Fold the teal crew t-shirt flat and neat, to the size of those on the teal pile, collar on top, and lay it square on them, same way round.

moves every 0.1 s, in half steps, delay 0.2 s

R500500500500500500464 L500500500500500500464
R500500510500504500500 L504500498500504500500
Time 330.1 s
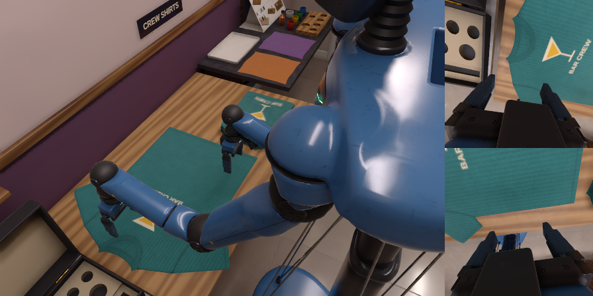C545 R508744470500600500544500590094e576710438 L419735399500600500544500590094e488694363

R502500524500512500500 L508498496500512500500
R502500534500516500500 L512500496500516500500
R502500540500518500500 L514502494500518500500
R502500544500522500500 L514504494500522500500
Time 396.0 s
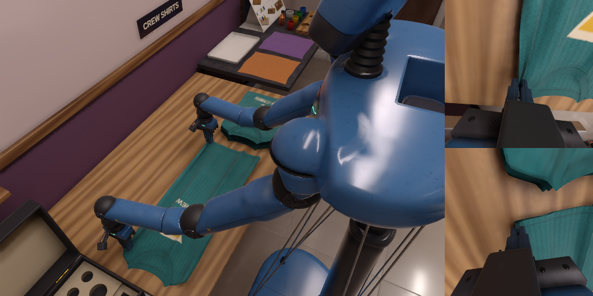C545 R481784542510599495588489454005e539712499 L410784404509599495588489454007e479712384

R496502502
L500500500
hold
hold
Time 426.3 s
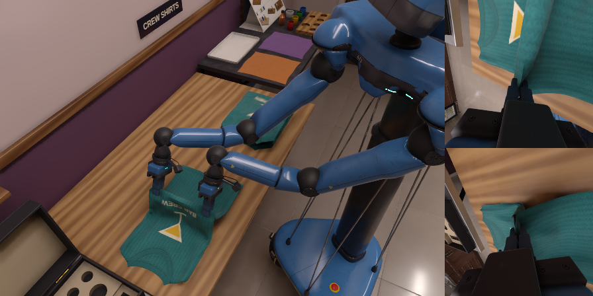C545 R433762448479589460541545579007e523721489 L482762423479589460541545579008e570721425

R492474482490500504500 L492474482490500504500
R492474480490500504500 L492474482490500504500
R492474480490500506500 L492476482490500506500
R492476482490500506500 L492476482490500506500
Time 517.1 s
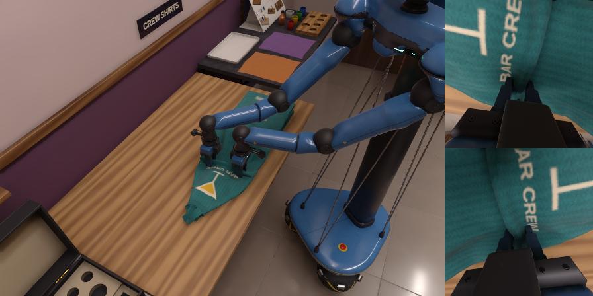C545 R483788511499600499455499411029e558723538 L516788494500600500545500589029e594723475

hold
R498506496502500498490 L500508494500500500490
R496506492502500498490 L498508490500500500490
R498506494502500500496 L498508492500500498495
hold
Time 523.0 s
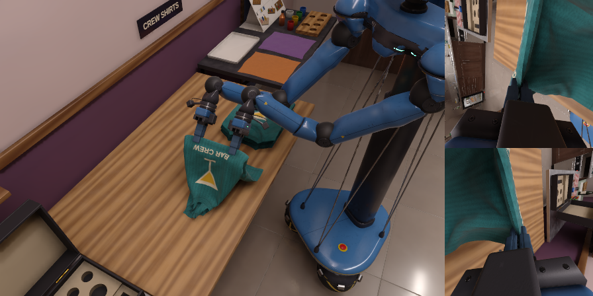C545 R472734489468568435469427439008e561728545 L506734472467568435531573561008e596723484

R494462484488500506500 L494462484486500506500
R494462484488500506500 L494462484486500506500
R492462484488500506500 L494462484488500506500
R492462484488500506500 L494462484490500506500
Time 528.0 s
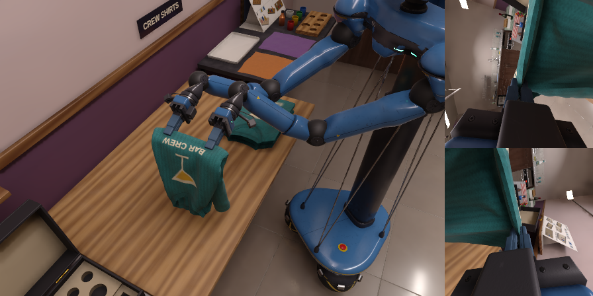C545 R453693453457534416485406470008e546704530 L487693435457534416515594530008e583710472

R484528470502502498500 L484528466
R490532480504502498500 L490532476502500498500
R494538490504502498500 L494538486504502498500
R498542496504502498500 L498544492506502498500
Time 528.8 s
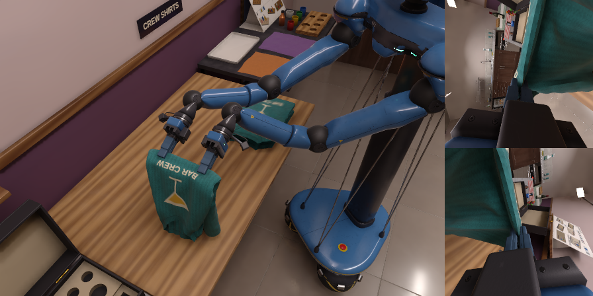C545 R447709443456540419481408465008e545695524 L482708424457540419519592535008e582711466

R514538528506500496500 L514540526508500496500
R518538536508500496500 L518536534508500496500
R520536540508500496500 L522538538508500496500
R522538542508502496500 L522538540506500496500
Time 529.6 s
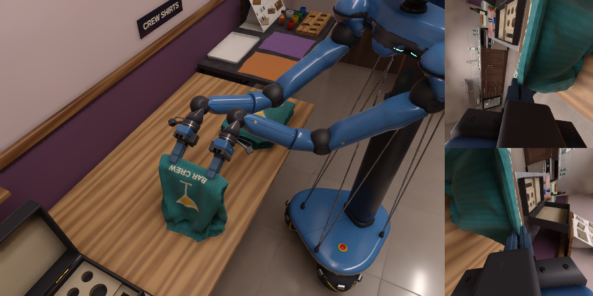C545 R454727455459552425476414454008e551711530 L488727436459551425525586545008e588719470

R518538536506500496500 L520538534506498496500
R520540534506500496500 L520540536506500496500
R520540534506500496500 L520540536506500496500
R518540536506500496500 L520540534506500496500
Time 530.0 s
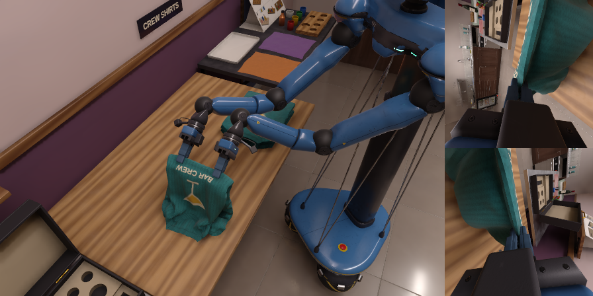C545 R458736464460557428473418450008e555718535 L492736445461556427527583550008e592722472

R518540536506500496500 L522540534508500496500
R520538534506500498500 L520538536508500496500
R520538536508500498500 L520538536506500496500
R518538536508500496500 L520540534506500496500
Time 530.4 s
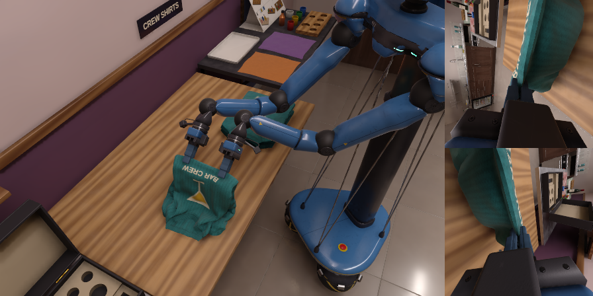C545 R463745471462561430471421447008e559724538 L497745452462561430529579554008e595725475

R518538534506500496500 L520538534506500496500
R518538534504500496500 L520536534506500498500
R518536534504500498500 L520536534504500498500
R518534532504500498500 L518536534504500496500
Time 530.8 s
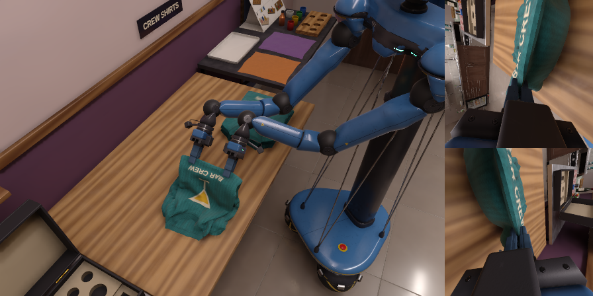C545 R467754479464565434469424443008e563730542 L501754460464565433531576557008e598727477

R518534532504500498500 L518536532504500496500
R516534532504500498500 L518534532506500498500
R516534532506500498500 L518534532
R516532532504500498500 L518532530504500498500
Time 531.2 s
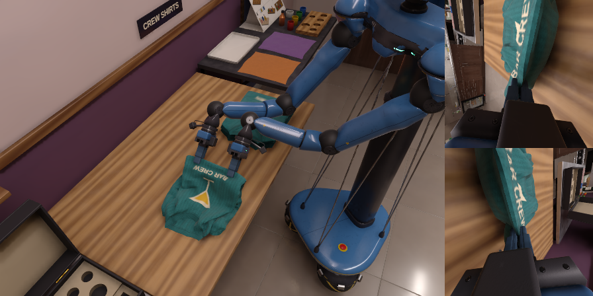C545 R471762486465568435468426441008e568734546 L505762468465568435533574559008e601729480

R516532530504500498500 L518532530504500496500
R516528530504500498500 L516528530504500498500
R516528530504500498500 L516528528504500498500
R514526528504500498500 L516528528504500498500
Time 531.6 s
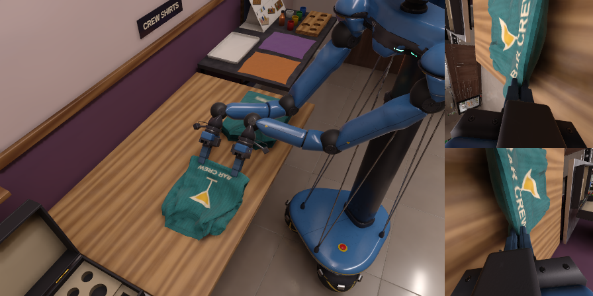C545 R475770493466570438467429438008e572737549 L509770475466570438534571562008e603730482

R514526526 L514526526504500498500
R514524526502500498500 L514524526
R514522526504500498500 L514522526502500498500
R512520524 L514520524504500498500
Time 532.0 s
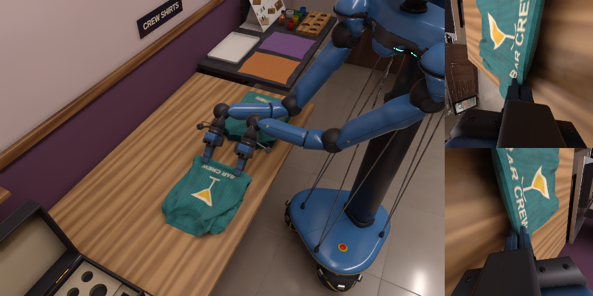C545 R478776500467572439466431437008e575740551 L512776481467572439534569564008e604731484

R512520524502500498500 L514518524504500498500
R514518524 L514518522
R514516522502500500500 L514518522
R512516520 L514516522
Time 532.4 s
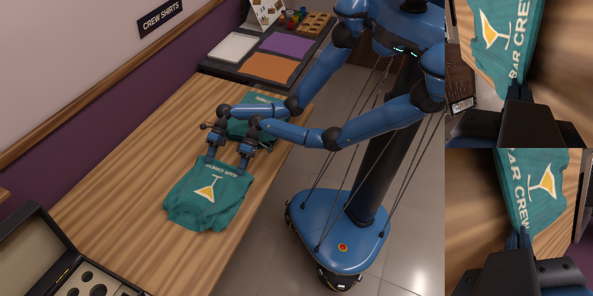C545 R481781505468574440465432435008e578742553 L515781487468574441535567565008e605731486

R510514520 L512514520
R506508512 L506508512
R502502504
hold
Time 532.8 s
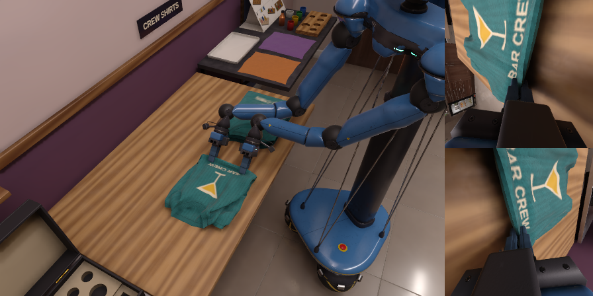C545 R484784510468574441465433435008e581744555 L518784491468574441535568565008e606730488

hold
hold
L502500500
hold
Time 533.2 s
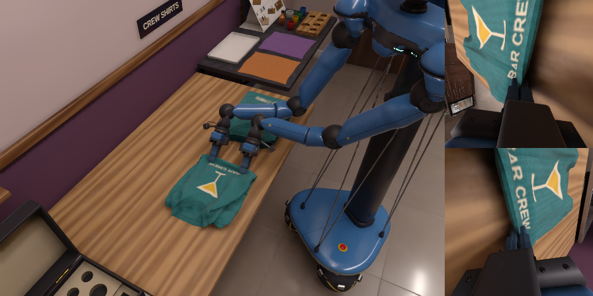C545 R484785510468574441465433435008e582744555 L518785492468574441535567565008e606730488

R500500500500500500514 L502500500502500500514
hold
L500500498500500498500
hold
L500498500
hold
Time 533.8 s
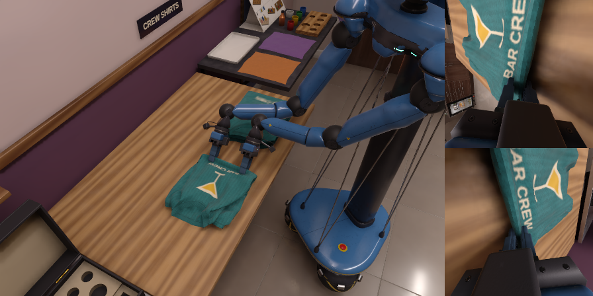C545 R484785510468574441465433435019e582744555 L518785492468574441536567565022e606731488

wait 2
R500498500 L500498502
R502496504 L502496504
R504494506 L504494506
R506494508 L504494508
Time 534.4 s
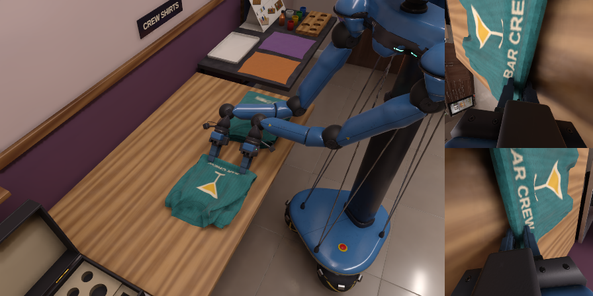C545 R484785510468574441465433435022e582744555 L518785492468574441536567565022e606730488

R504494508 L504494508
R502496504
hold
hold
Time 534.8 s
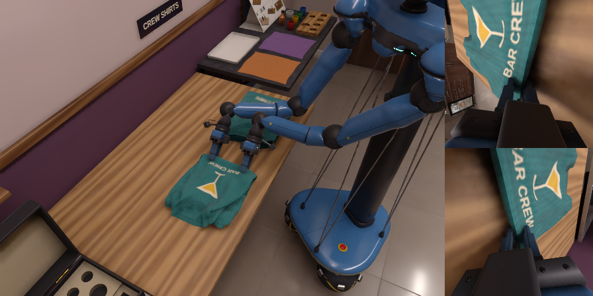C545 R485783512468574441465433435022e583744556 L519783493468574441536567565022e607731489

hold
R500500500500500500508 L500498500500500500508
hold
hold
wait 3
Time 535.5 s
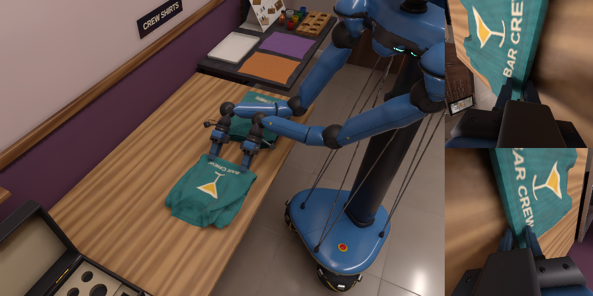C545 R485783512468574441465433435030e583744556 L519783493468574441536567565030e607730489

hold
R502496502 L502498502
R504494504 L504496504
R504496506 L504496506
R504496508 L504496508
hold
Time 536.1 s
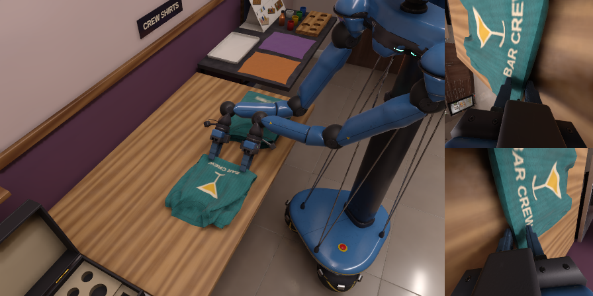C545 R485783512468574441465433435030e583744556 L519783494468574441536567565030e607731489

hold
hold
hold
hold
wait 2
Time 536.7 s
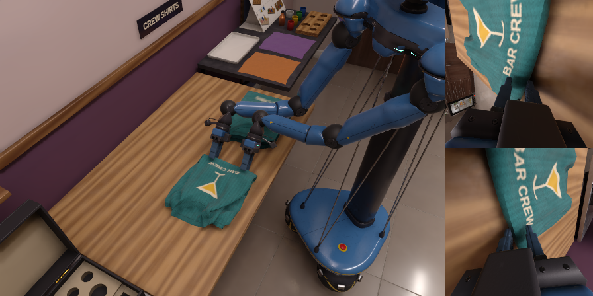C545 R485783513468574441465433435030e583745557 L520783495468574441536567565030e607731489

R498504496500500500492 L498504496500500500492
R498508492 L498510492
R498506494
hold
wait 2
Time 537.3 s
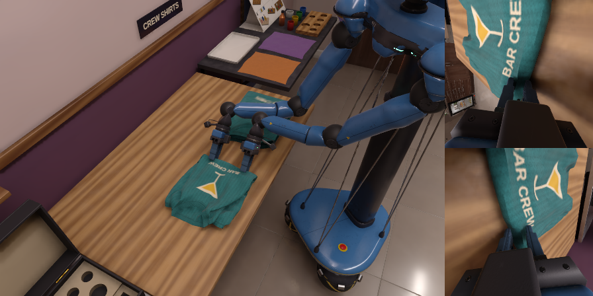C545 R485784512468574441465433435023e583744556 L519784494468574441536567565022e607731489

hold
hold
R500500500500500500490 L500500500500500500490
R500498500500500500490 L500500500500500500490
R500498500500500500490 L500498500500500500490
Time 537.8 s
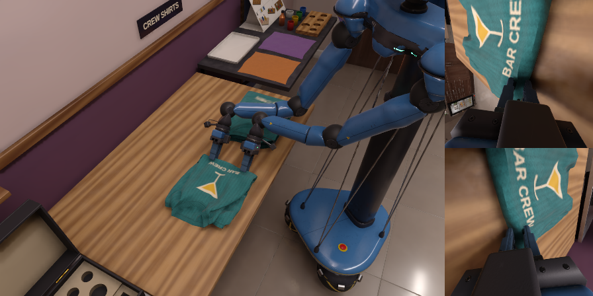C545 R485784512468574441465433435022e583744556 L519784494468574441536567565022e607731489

R500500500500500500492
R500500500500500500494 L500500500500500500490
L500500500500500500494
L500500500500500500495
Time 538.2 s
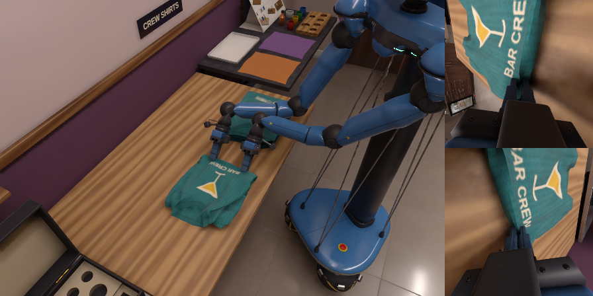C545 R485784512468574441465433435005e583744556 L519784494468574441536567565010e607731489

hold
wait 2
L500498500500500500490
hold
hold
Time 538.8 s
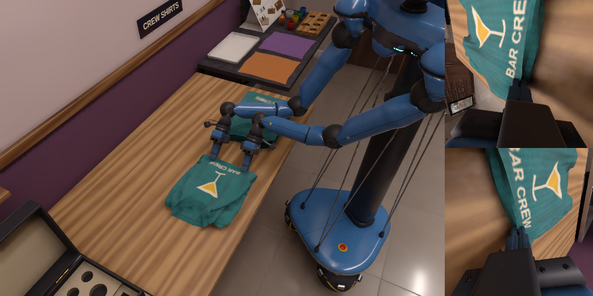C545 R485784512468574441465433435005e583744556 L519784494468574441536567565004e607730489

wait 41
R502496502500500500539 L502498502500500500540
R502494504 L502494504
R502496504 L502496504
R502498506 L504498504
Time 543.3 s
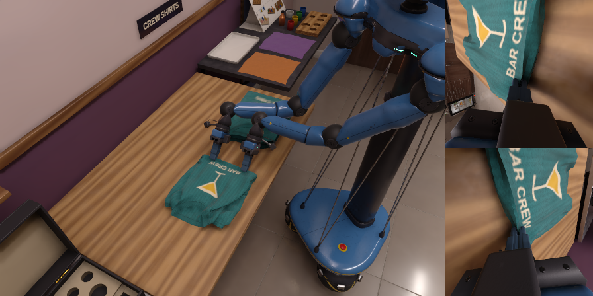C545 R485783512468574441465433435005e583744556 L519784494468574441536567565004e607730489

R496500508 L510500500
R488500508 L514502494
R484500504 L514502490
R486502502 L512502488
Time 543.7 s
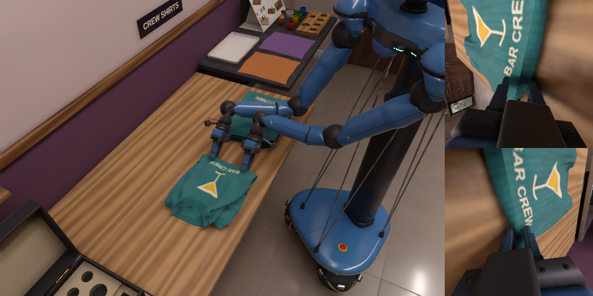C545 R485783514468574441465433435030e583744557 L520783495468574441536567565044e608731489

R490502498 L504502488
R494502494 L498502488
R498500494
L500500498
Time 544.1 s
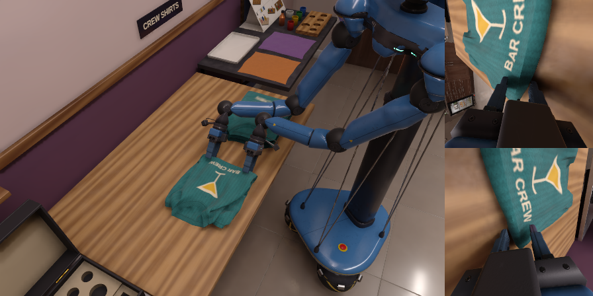C545 R482784514468574441465433435044e580743557 L523784492468574441536567565044e610734487

hold
hold
R500500500500500500488 L500500500500500502490
L500500500500500500490
L500498500500500500490
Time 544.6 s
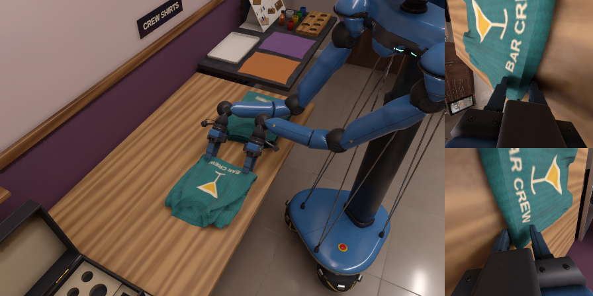C545 R481784514468574441465433435044e580743556 L522784491468574441536567565044e610734487

hold
L500500500500500500497
hold
hold
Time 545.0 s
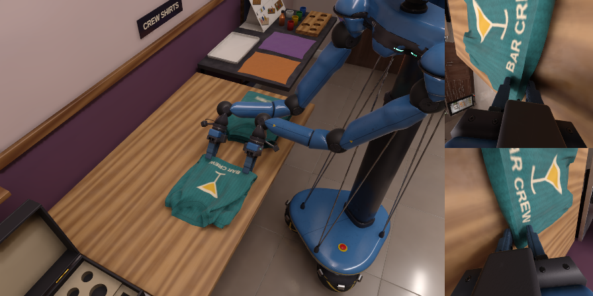C545 R481784514468574441465433435032e580743556 L522784491468574441536567565034e610734487

hold
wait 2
R500498500500500500488 L500500500500500500490
L500500500500500500490
L500498500500500500497
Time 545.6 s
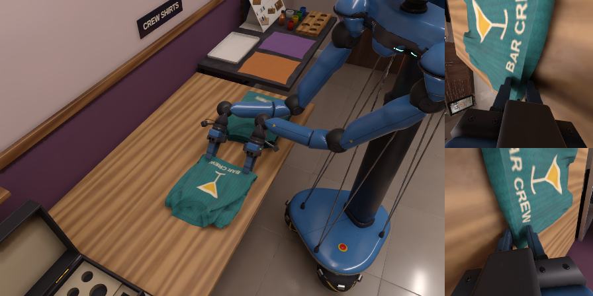C545 R481784514468574441465433435032e580743556 L522784491468574441536567565032e610734487

hold
R502500500
L502500500500500500508
hold
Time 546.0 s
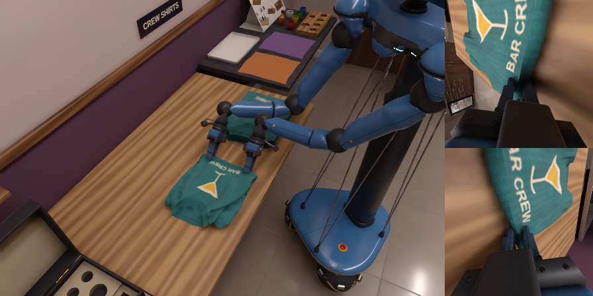C545 R481784514468574441465433435020e580743556 L522784491468574441536567565022e610734487

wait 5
R500500500500500500490 L500500500500500500490
R500500500500500500490 L500500500500500500490
R500498500500500500490 L500498500500500500490
hold
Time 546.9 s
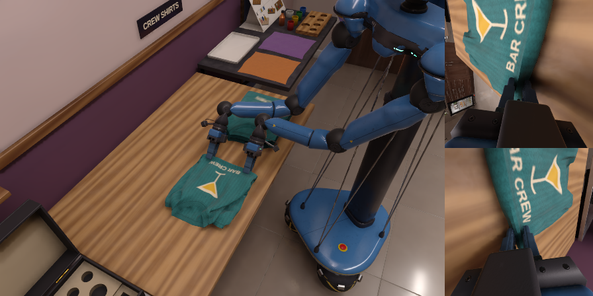C545 R481784514468574441465433435020e580743556 L522784491468574441536567565020e610734487

R500500500500500500495
R500500500500500500495 L500500500500500500495
L500500500500500500495
L500500500500500500495
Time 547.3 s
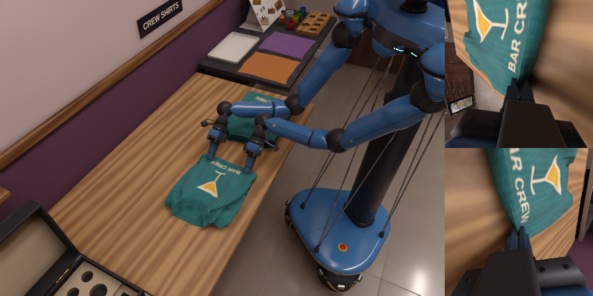C545 R481784514468574441465433435006e580743556 L522784491468574441536567565010e610734487

hold
R500500500500500500490
hold
L500500500500500500490
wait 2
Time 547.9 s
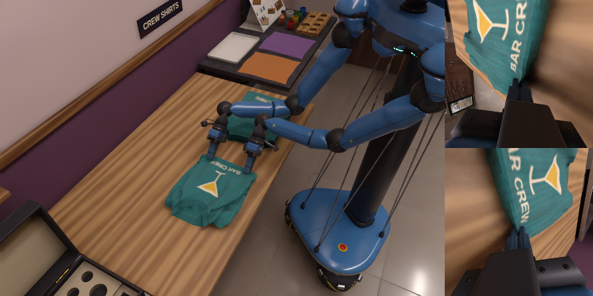C545 R481784514468574441465433435006e579743556 L522784491468574441536567565005e610734487

hold
hold
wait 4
R500492498502500500500 L500492496502500500500
R498484494504500498500 L498484494504500498500
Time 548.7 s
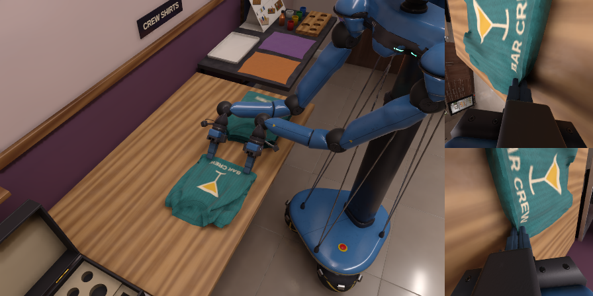C545 R481784514468574441465433435005e579743556 L522784491468574441536567565005e610734487

R496478492506500498500 L498480492504500498500
R494476492506500498500 L496478492504500498500
R494476492504500496500 L494476490506500496500
R494474490504500496500 L494474490506500496500
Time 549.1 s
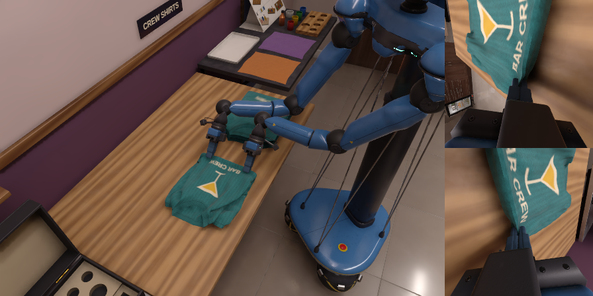C545 R481780512469576443464436433005e578742555 L522781490469576443536565567005e610734486

R494474488506500496500 L494474490506500496500
R492472486508500498500 L494474488506500496500
R492472486508500496500 L492472484508500496500
R492472484508500494500 L492472484508500496500
